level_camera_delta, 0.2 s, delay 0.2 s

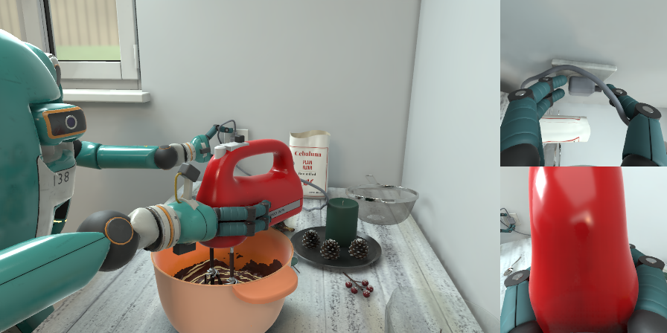R -13 233 603, 67 10 74, 74 -1 -67, 70, tips 0 -43 146, 12 43 147, -12 45 147. L -65 272 1297, 81 -8 59, -11 -99 1, 55, tips 0 38 145, 12 -32 145, -12 -37 146. Base. Camera 1195, 0 27 96, 100 0 0

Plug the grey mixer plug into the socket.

R500498500500500500485t500543486i500466492m500465493 L491501491500501500511t500505501i500491501m500498500 B500500500
